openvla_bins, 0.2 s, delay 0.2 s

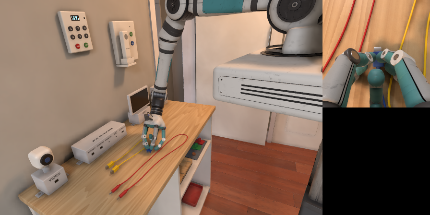R -48 180 843, -15 96 -22, -27 18 95, 23, tips 0 -14 146, 13 -4 147, 14 19 146, 13 -17 94, -22 -8 147. Base. Camera 512, -9 -91 -39

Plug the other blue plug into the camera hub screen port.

128 128 128 127 127 129 39 128 128 128 128 126 128 129 128 129 128 128 128 128 128 128 128 128 128
